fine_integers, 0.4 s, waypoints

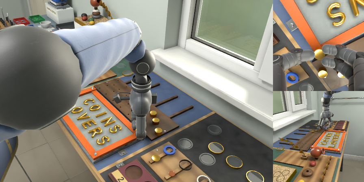R 658 -14 20, 0 0 -100, 1 100 0, 14, tips 0 -19 158, 15 16 160, -15 18 160. Base. Camera 596 -680 623, 6 83 -55, 100 -6 2
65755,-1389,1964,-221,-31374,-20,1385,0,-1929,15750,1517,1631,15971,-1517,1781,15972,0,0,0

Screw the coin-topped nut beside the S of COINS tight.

65715,-1344,1839,-12095,-28888,27,0,0,-1097,15315,1517,858,15541,-1517,1069,15612,14,2,-3
